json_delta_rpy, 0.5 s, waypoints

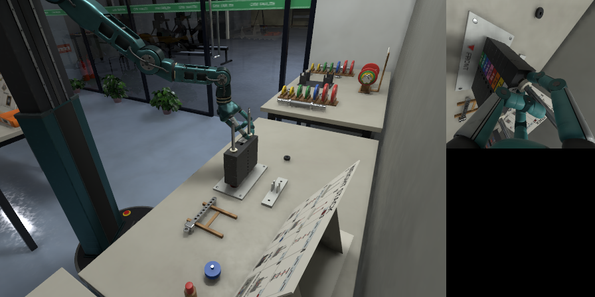R 670 -5 173, 60 -31 -74, 65 -35 67, 33, tips 0 30 106, 19 11 155, -20 11 155. Base. Camera 666 -885 636, -9 85 -51, 100 8 -4

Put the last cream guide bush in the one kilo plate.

{"arm": {"position": {"x": -0.4, "y": 0.2, "z": -1.5}, "rotation": {"roll": 0.1, "pitch": 0.2, "yaw": 0.1}, "grip": 0.31, "thumb": {"thumb_x": 0.0, "thumb_y": -0.1, "thumb_z": 0.0}, "index": {"index_x": 9.0, "index_y": 5.0, "index_z": 0.0}, "middle": {"middle_x": -10.0, "middle_y": 6.0, "middle_z": 0.0}}, "base": {"forward": -0.2, "left": 0.0, "turn_left": 0.0}}
